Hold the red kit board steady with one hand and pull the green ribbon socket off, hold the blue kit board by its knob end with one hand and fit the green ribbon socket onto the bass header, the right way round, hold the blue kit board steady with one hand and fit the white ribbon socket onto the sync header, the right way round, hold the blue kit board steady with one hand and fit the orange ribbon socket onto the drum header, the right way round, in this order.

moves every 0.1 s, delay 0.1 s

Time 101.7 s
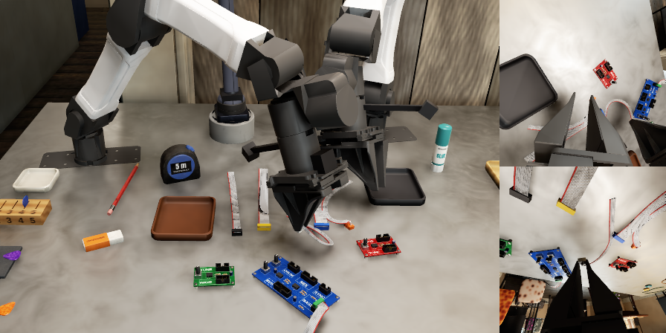C531 R520626411527591470567505574011 L549617431508589456441468426024

R497518503501493501500
R494515502
R491516502
R490513504502500502500
R491511504503500503500
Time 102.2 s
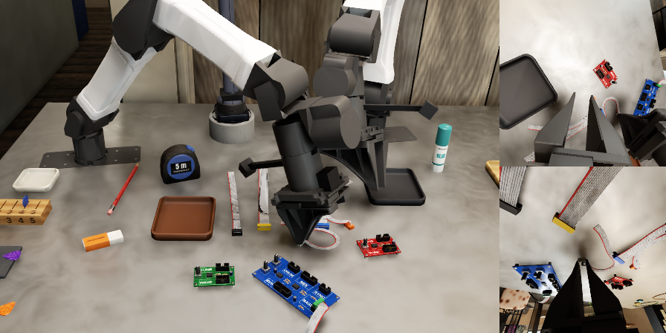C531 R520633412527593474561505579011 L549617431508589456441468426024

R491510504
R491510504503500504500
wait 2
R497501500501501501500
R501493496499501498511
R502492496498500498500
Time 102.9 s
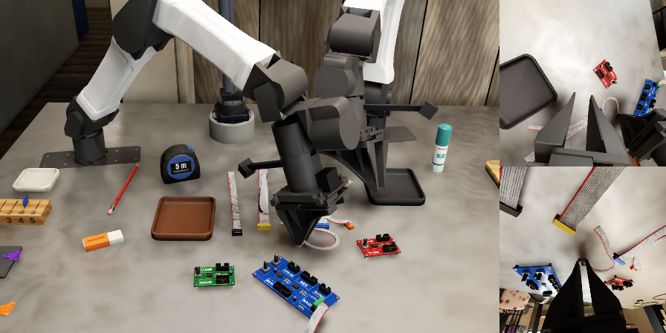C531 R520633412527593473561505579011 L549617431508589456441468426024

hold
R502492496
R502491496
R502485498499501497500
R500477499
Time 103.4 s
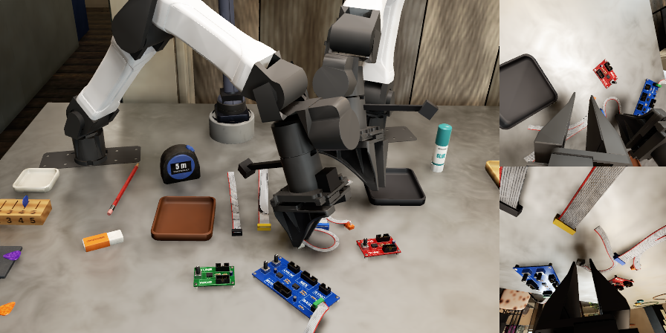C531 R520633412527592473561505579022 L549617431508589456441468426024

R497471497499500498500
R492469492 L500500501
R478472483498499500500 L489500495501499503500
R463475475498499501518 L476501487501498506497
R456476467497498501500 L462505479502498502500
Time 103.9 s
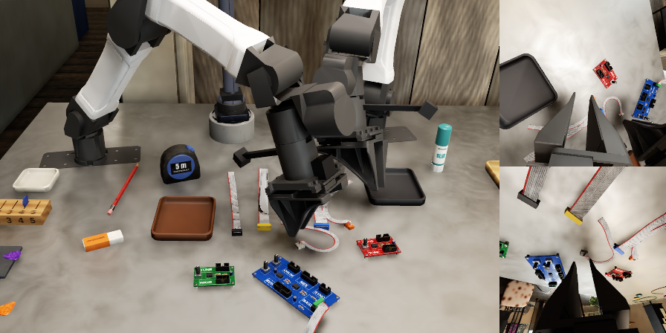C531 R516627410527592473561505579022 L549618431507589456441468426024

R453476464497498501534 L453509475503497495500
R454475460496498501500 L447514474504497487500
R455474458495498500513 L445515475505498483500
R457477459494499500500 L447517478505499481500
R459479461494499500500 L452517481504499481500
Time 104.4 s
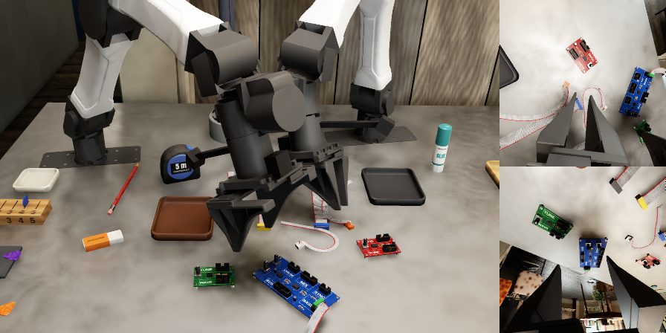C531 R498618393526591468559511580075 L530622421516590460442476422021

R466486467496499501500 L462516486503499483500
R474493474498499501500 L472513490502500486500
R485496483 L484508495502500491500
hold
R497502497 L497502499
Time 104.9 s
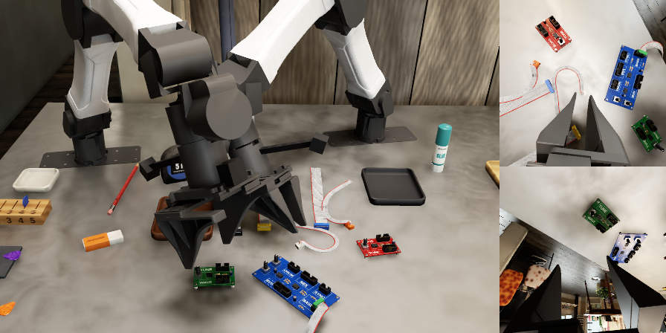C531 R485614381525590464558516580075 L515627414534587465439492421021

hold
hold
hold
L499501500499504499500
L498501500498509499500
L500502501498514498500
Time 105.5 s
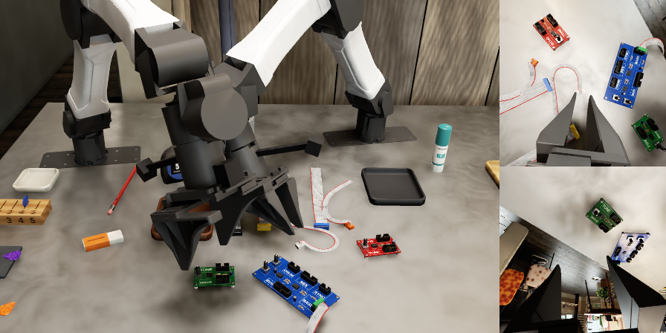C531 R484614380525590464559516579075 L513628414534587464438492422021

L502501501498518498500
L502500500497519500500
L502501500497519501500
L501502500498518501500
L502504500499516500500
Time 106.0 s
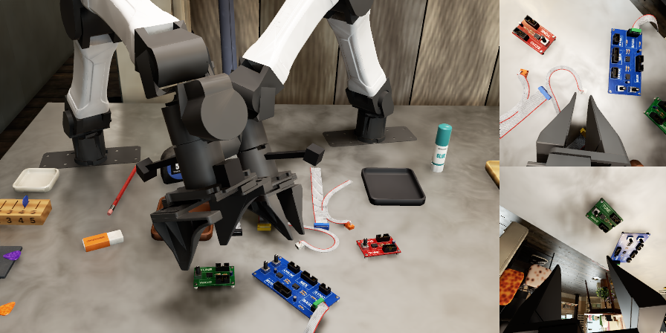C531 R484614380525590464559516579075 L514630415526585455420493441021

L503508500500511499500
L503511500501506499500
L502510500
L502511500501501500500
hold
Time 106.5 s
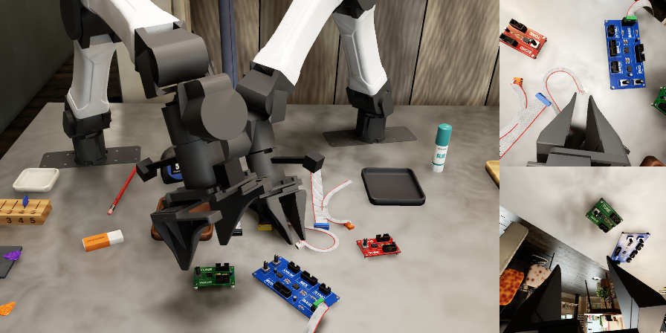C531 R484614380525590464559516579075 L515633415522585452413494451021

hold
hold
L503511499501499502500
L504512498501497503500
L505512497501497504500
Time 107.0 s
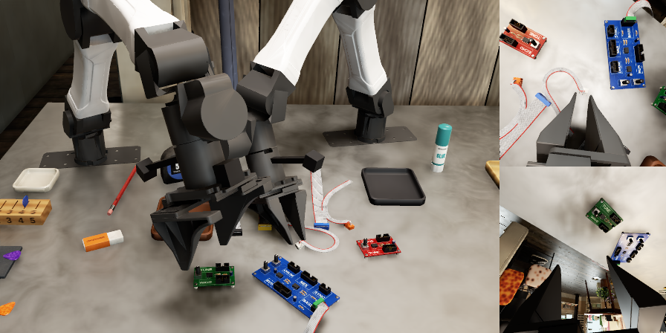C531 R484614380525590464559516579075 L515633415522585451413494450021

L505512497501497504500
hold
hold
hold
L501503497499499501500
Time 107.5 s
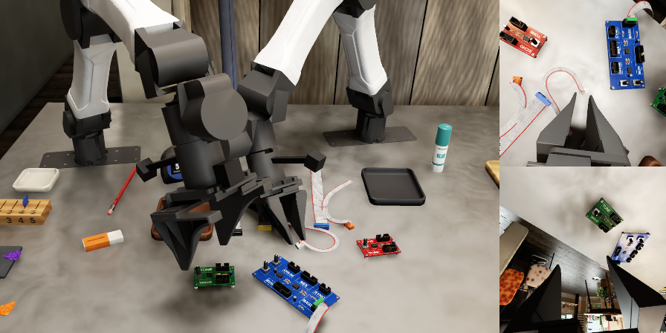C531 R484614380525590464559516579075 L515633415521585451414492449021

L499496497498499501500
L499499498500500500500
L499504499504501501500
L500505498505501501500
hold
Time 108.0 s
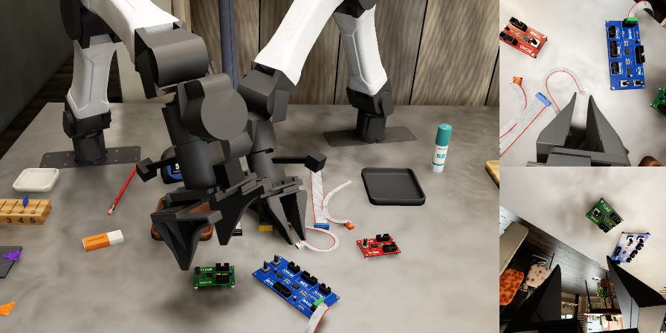C531 R484614380525590464559516579075 L515633414520585452414492450021

L501504498503500500500
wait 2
L501504499501499500500
L502504498501498501500
L503504498501497501500
L503504497
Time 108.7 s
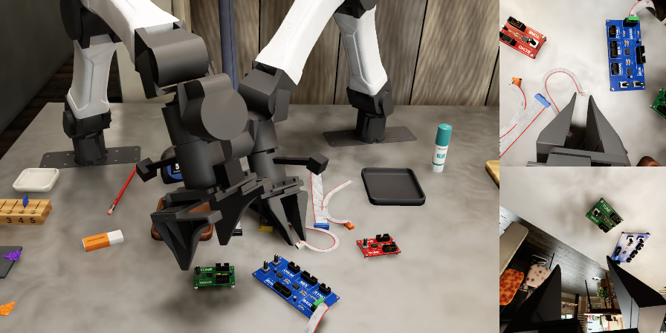C531 R484614380525590464559516579075 L515633414520586454414492449021

hold
hold
hold
hold
L501503499501499500497
hold
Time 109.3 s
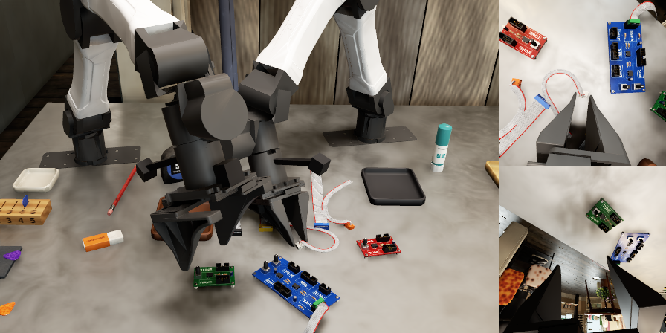C531 R484614380525590464559516579075 L516633414520586454415492448020

L501504499501499500497
hold
L501503499501499501497
hold
L501504499501499500497
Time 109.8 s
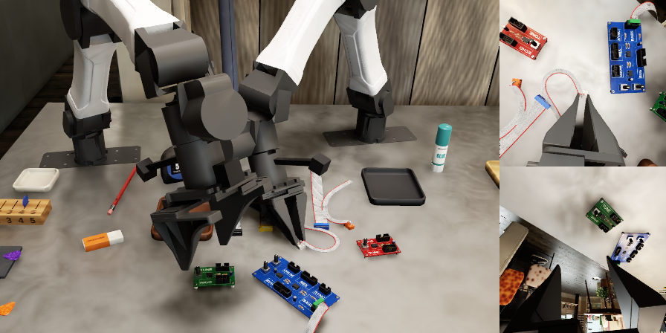C531 R484614380525590464559516579075 L516633414520586454415492448012

hold
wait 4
L497491501500500502494
L495480503500499503494
L500475502500495508494
L506474498501489513500
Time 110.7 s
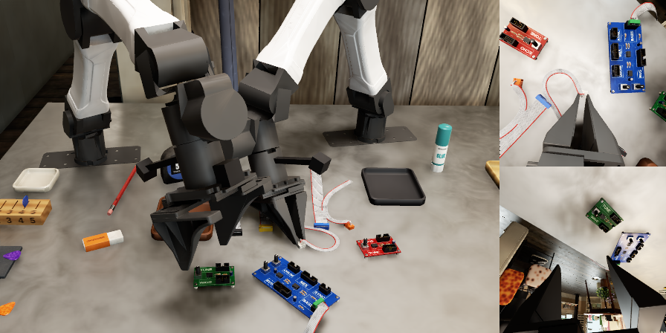C531 R484614380525590464559516579075 L515631414520587454415492448012

L508478497501486518500
L510481496502485519500
L512484496502485519500
L512484496502484518500
L512485496503484518500
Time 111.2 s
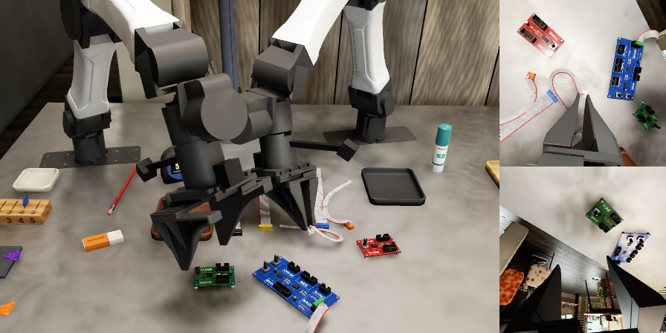C531 R484614380525590464559516579075 L519625414509591460429477433011

L511485496503484518500
L511486495503485518500
L511486495503485519500
L510485493502484519500
L510484491501484519500
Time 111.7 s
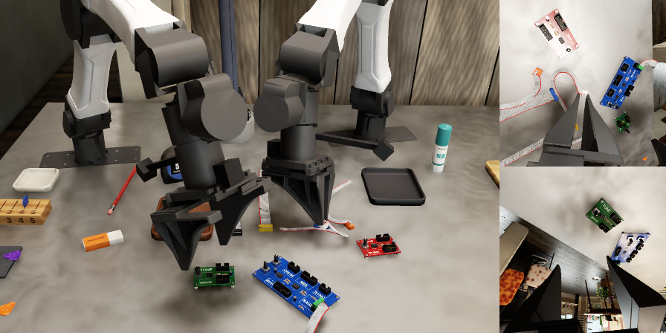C531 R484614380525590464559516579075 L524621412494593465453466419011

L509485490501484519500
L509487490502485519500
L507493489504485518500
L507498487504485518500
L506499486504485518500
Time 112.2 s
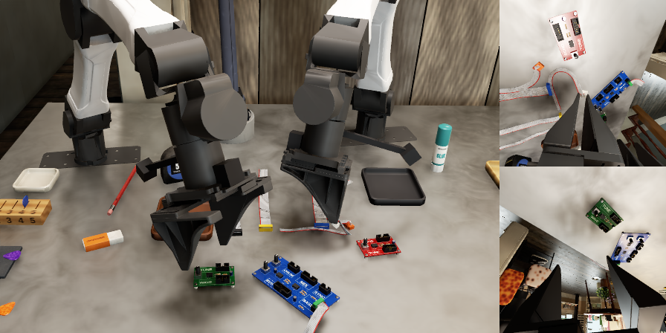C531 R484614380525590464559516579075 L529619409478592466482462409011

R502503501500499500500 L506500484505485518500
R509504507498502497500 L505500483505485518500
R518506515496505493500 L505502482505485518500
R530512527495508489500 L504503481504486518500
R539515534494509485500 L503503478504486519500
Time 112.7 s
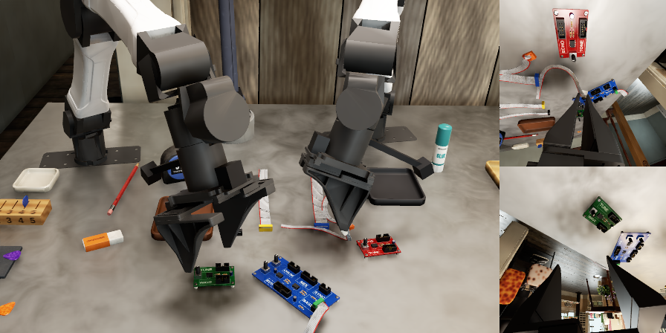C531 R487616382526589462561515578075 L532619404462586466511468406012

R542519535494509483500 L501504477504486519500
R539523532495509483500 L500505475505486519500
R531527526497507487500 L500508474505487519500
R521527520499505491500 L499509473505488519500
R512517512 L498511473505488519500
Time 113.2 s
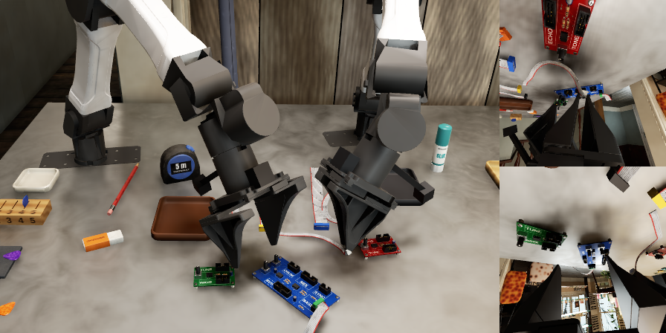C531 R503627395539579453572505569075 L533621396447576462537481409012

R506509506 L497511473505489518500
L498509476504491515500
L499506481502494512500
L500503488501496508500
hold
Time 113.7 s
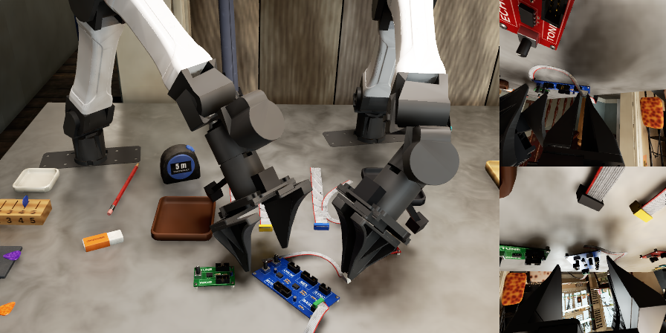C531 R506630398542577452574502568075 L532625387436565459552497415012

L500500494
hold
hold
hold
L504510496499499499508
L508518497498499498500
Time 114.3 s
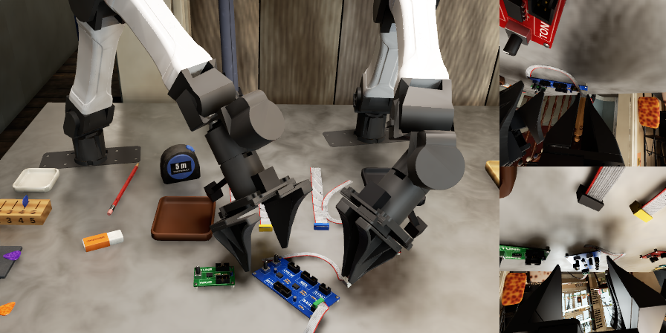C531 R506630398542577452574502568075 L532626386435563458554499416012

L508521497
L506520501
L503518506504499499500
L502518512507499498500
L506524518510498497500
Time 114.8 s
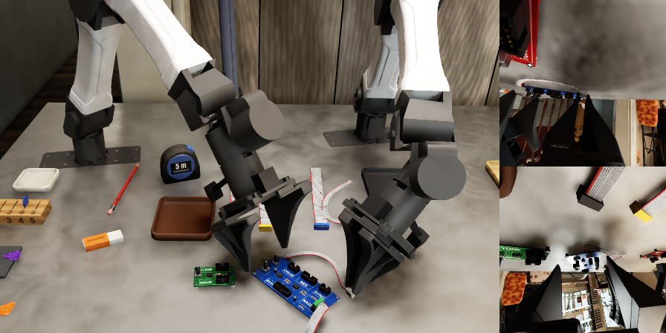C531 R506630398542577452574502568075 L533630385436563456554496416012

L512533525514497495500
L514541532518496493500
L516547538521495492508
L515546538
L515544537520496493500
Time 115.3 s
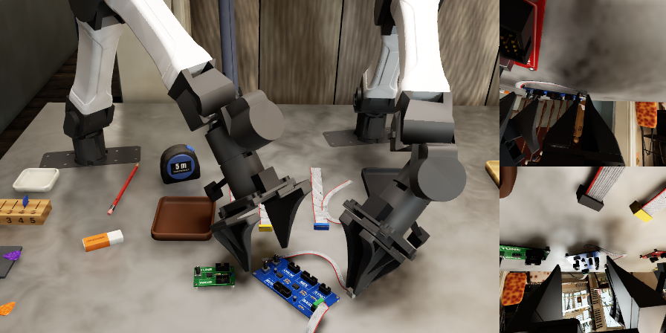C531 R506630398542577452574502568075 L534631385437564456555497417012

L514543535519497494500
L514541535
L514540534521497489500
L514540534524497484500
L514538532526497480500
L514536530526498479500
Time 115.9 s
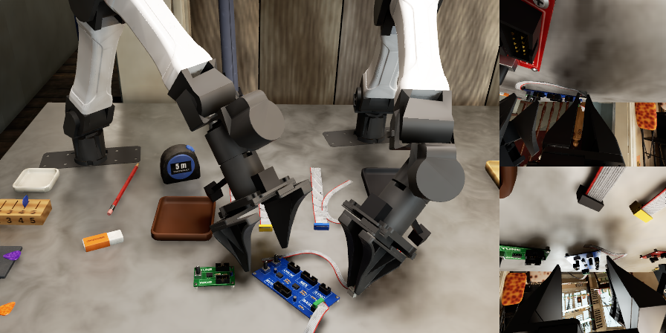C531 R506630398542577452574502568075 L534631386440568458555497416012

L513534528525498478500
L512533528525498478500
L513532526524499478500
L512530525523499479500
L512529526520499483500
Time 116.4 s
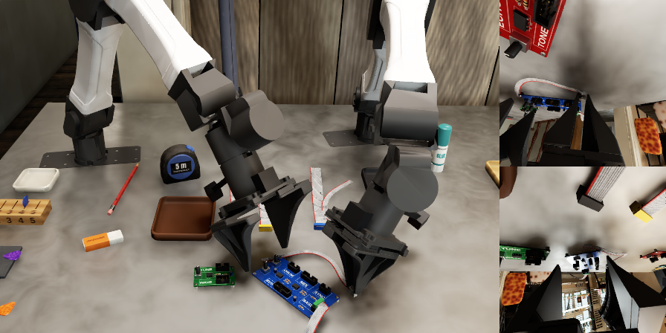C531 R506630398542577452574502568075 L534632385456584468555497417012

hold
L512528526515499491500
hold
hold
L508520519510499495490
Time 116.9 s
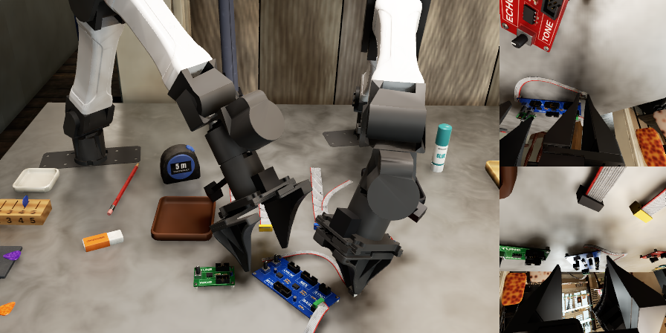C531 R506630398542577452574502568075 L534632385465590473555497417012

L505512512507500497500
L502502504502500498500
L497491498499500500500
L497480497498499500500
L494469498498497499500
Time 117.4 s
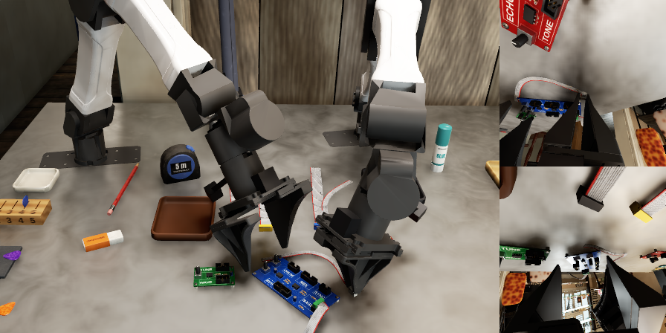C531 R506630398542577452574502568075 L533631385464589472555496417012

L484467498497491500500
L474469497497487501500
L473479500497486502500
L478487501498489502500
L487492500
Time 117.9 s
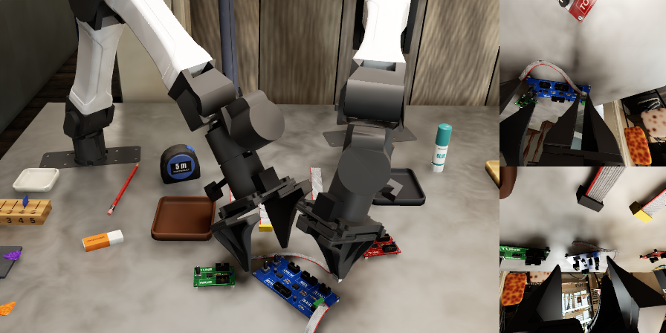C531 R506630398542577452574502568075 L526624385468589468566497425011

L494494500498497501500
hold
L498494500498499500500
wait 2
R505505496499501499496
R511505491498502498494
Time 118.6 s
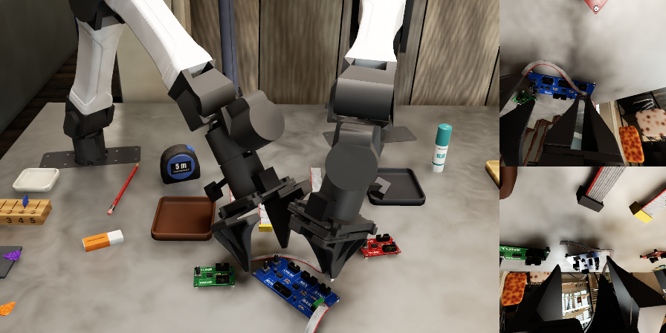C531 R506630398542577452574502568075 L524624385469589466569497428012

R512508490498501498500
R510509491498501499500
R505512496499501500500
R501515499500501501500
R500512501
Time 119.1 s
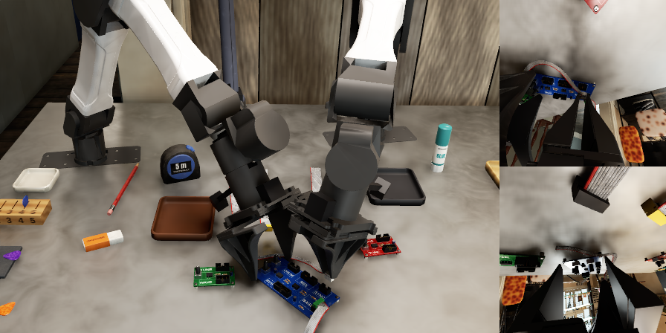C531 R508633396542576450574503567069 L524624385469589466569497428012

R500511501501500501487
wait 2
R499511501500501501500
hold
R498511500500501501495
hold
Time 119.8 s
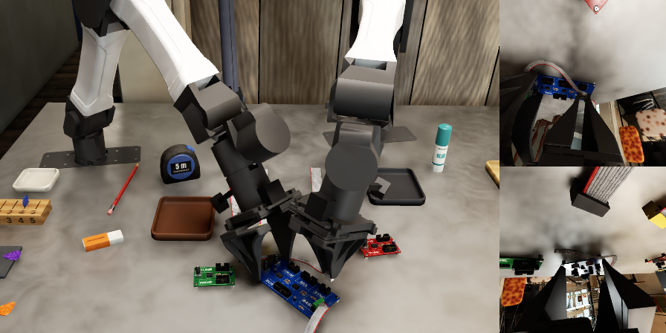C531 R508634396542576451574502567059 L524624385469589466569497428012

hold
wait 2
L497495500498500502500
L496496499
L495498499498500503500
L496498499
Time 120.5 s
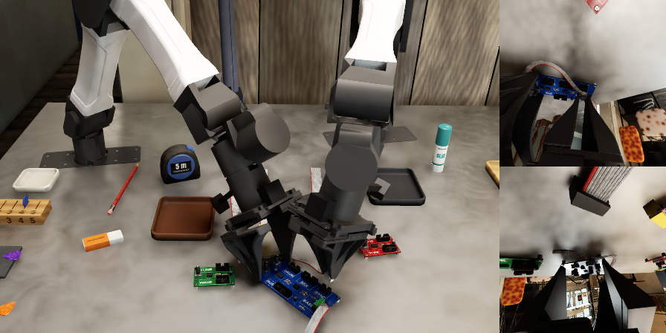C531 R508634396542576450574502567059 L524625385468589466569497428012

L496499500
L496498499
hold
hold
L497496500499500502500
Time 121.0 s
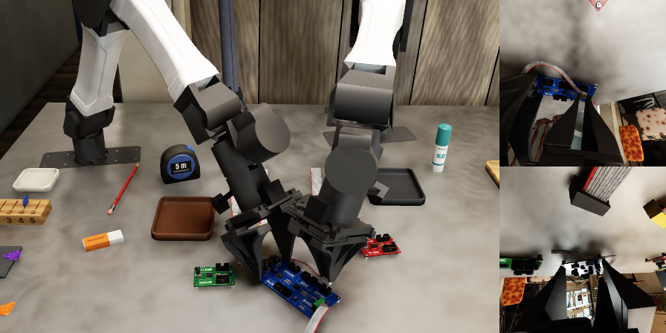C531 R508634396542576450574502567059 L523626385467588465569497428012

hold
L497497500
L497497500
L496498500
L497499499498499502500
L497500498
L496500498
L496499498498500502500
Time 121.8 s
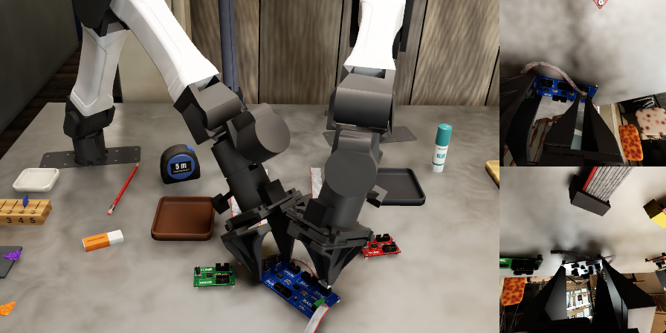C531 R508634396542576450574502567059 L523627384467587464570497428012

L497502500499500501500
L501511506504500498500
L505518512508500495500
L507526518512500494500
L508534521513500494500
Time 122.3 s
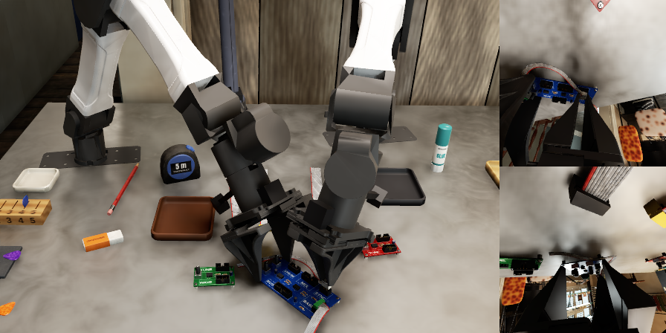C531 R508634396542576450574502567059 L523628385468588465570497428012

L511544529517500492500
L513554537521500491500
L514555538522500491500
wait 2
L510546529517500492500
L506537520512501494500
L502528512509501496500
L499520504505501498500
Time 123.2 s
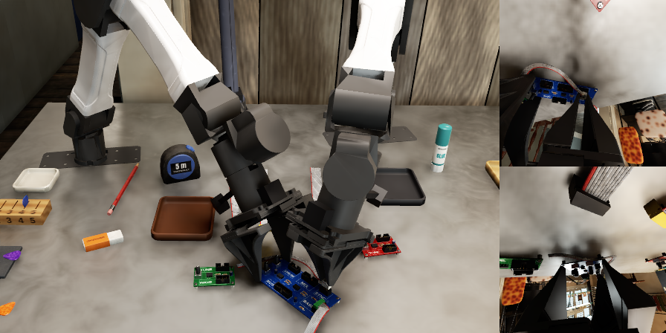C531 R508634396542576450574502567059 L523628385469589467570498428011

L497516499502499499500
L494515496501498500500
L495515497501502499500
R497511502 L497515499501507499500
L499517502502508498500
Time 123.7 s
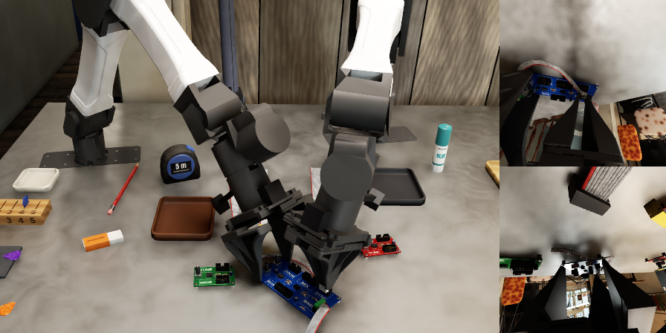C531 R509634395543575450574502567059 L522628383468588464570497429011

L500520505504505498500
L502525511507498497500
L505532518511492496500
L509541527515491494500
L513549536520495492500
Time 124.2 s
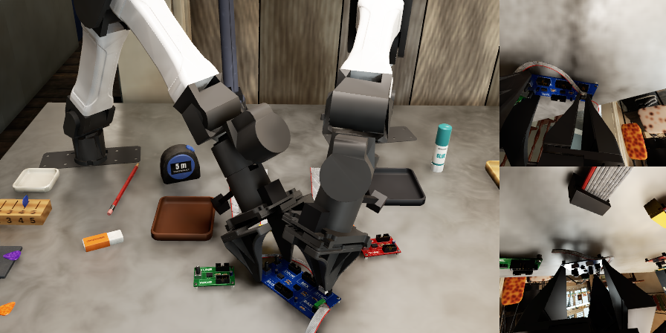C531 R509634395543575450574502567059 L522628383468588464569496427011

R497511502 L517556545524500491500
L520561552527502489500
L519562553527503489500
L520561552
L519558549526500490500
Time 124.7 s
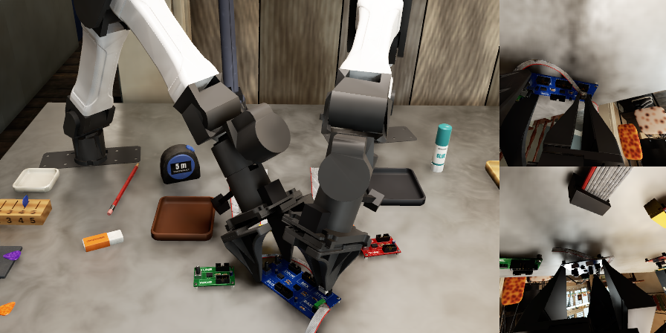C531 R509634395543575450574502567059 L522629383468588465570497428011

L517556548525500490500
L517556547
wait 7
L512540534519499493500
L507525521513499495500
L502507507506499498500
L499492497500499500500
L500488498
L502490503
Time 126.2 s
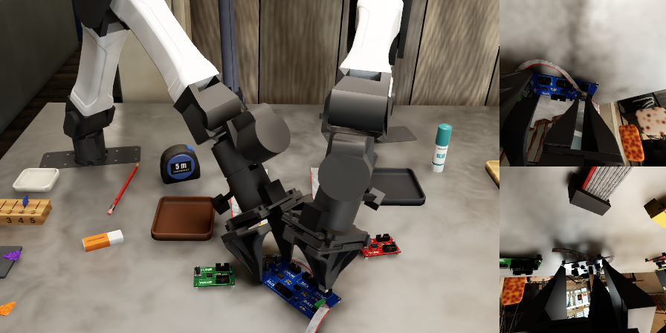C531 R509634395543575450574502567059 L522627383468588464569496428011

L503493505500500500500
L503493502499501501500
L502494502498501501500
L501494500
L501495499
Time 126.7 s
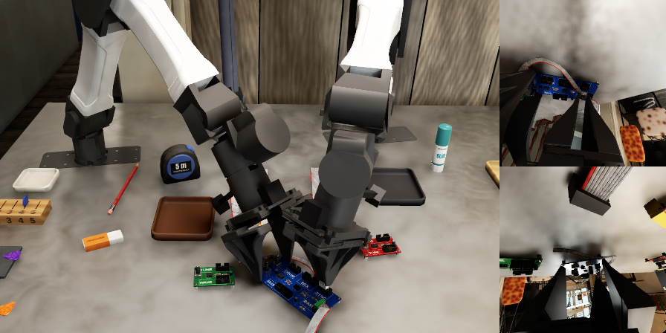C531 R509634395543575450574502567059 L523626383468588465569497428011

hold
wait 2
L503494499498499500500
L505494500498498499500
L506495500
L505495499499498499500
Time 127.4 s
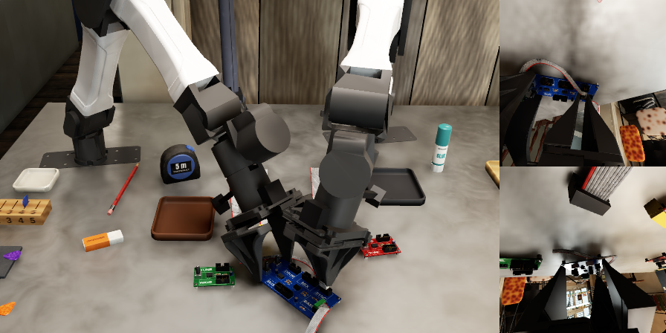C531 R509634395543575450574502567059 L523627384469588465569496428011

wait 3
L502494497498498500500
L502495496
L502496496
L501497497
L502497496497499501500
L502498496
